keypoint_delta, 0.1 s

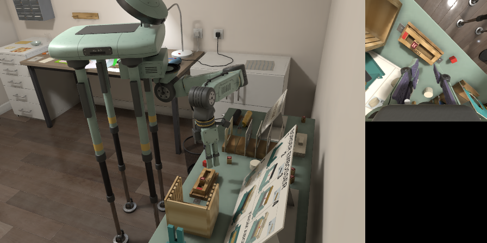R 61 657 857, 9 100 -2, -29 5 96, 36. Base. Camera 760, -3 50 87, 100 6 0

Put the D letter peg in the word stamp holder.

R511496517486499492518499497 B500500500
